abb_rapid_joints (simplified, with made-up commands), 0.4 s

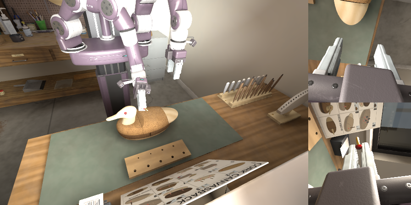R joints -49 43 41 82 66 -69 -113, 512 42 246, 94 -22 -26, 29 12 95, 11. L joints 8 24 0 122 0 35 -101, 400 238 310, 0 0 -100, -100 5 0, 59. Torso joints 859. Base. Camera 924 -89 644, -69 31 -65, 37 93 4
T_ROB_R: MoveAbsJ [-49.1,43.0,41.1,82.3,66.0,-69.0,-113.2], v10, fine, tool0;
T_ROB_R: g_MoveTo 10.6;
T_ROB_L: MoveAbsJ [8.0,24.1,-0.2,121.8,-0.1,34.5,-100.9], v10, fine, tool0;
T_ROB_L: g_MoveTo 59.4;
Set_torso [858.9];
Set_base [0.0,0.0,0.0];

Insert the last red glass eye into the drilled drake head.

T_ROB_R: MoveAbsJ [-56.4,46.5,39.0,79.4,89.4,-72.5,-110.6], v150, fine, tool0;
T_ROB_R: g_MoveTo 0.0;
Set_base [-0.2,-0.1,0.0];
